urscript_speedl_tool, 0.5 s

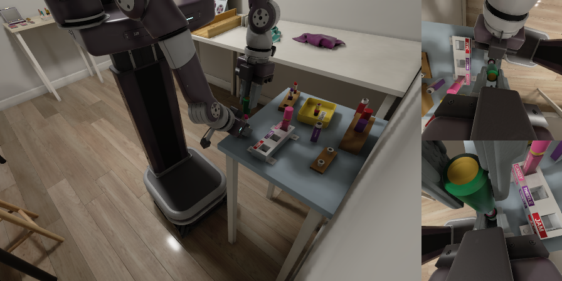R 79 470 543, 52 71 47, 66 1 -75, 24. L 88 366 549, -13 99 -11, -67 -1 74, 24. Base. Camera 490, -5 68 73, 100 7 0

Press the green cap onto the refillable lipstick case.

speedl(in_tool([0.000, 0.000, 0.000, 0.00, 0.00, 0.00]), a=5) # right
rq_move(254) # right
speedl(in_tool([-0.016, 0.000, 0.086, 0.00, 0.00, 0.00]), a=5) # left
rq_move(254) # left
set_base([0.000, 0.000, 0.000])
